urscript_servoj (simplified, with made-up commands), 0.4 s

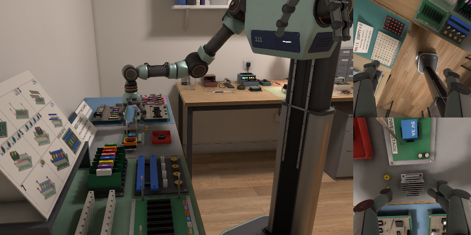R joints 21 30 67 28 -91 12, 506 -475 49, 0 0 -100, 92 -39 0, 63, tips 0 -40 146, 12 40 147, -12 40 147. L joints -2 146 113 -36 69 -77, 411 362 495, 0 0 -100, 0 -100 0, 126, tips 0 75 145, 12 -74 147, -12 -74 147. Torso joints 806. Base. Camera 948 782 526, -45 -83 -33, -88 48 0
right: servoj([0.3657, 0.5302, 1.1713, 0.4958, -1.5862, 0.2049])
right: rq_move(128)
right: set_thumb([0.000, -0.040, 0.146])
right: set_index([0.012, 0.040, 0.147])
right: set_middle([-0.012, 0.040, 0.147])
left: servoj([-0.0312, 2.5561, 1.9703, -0.6306, 1.2097, -1.3392])
left: rq_move(0)
left: set_thumb([0.000, 0.075, 0.145])
left: set_index([0.012, -0.074, 0.147])
left: set_middle([-0.012, -0.074, 0.147])
set_torso([0.806])
set_base([0.000, 0.000, 0.0000])

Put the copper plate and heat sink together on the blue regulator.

right: servoj([0.3764, 0.5022, 1.0835, 0.4687, -1.5131, 0.1749])
right: rq_move(157)
right: set_thumb([0.000, -0.033, 0.146])
right: set_index([0.012, 0.032, 0.147])
right: set_middle([-0.012, 0.032, 0.147])
set_base([0.000, 0.000, 0.0002])
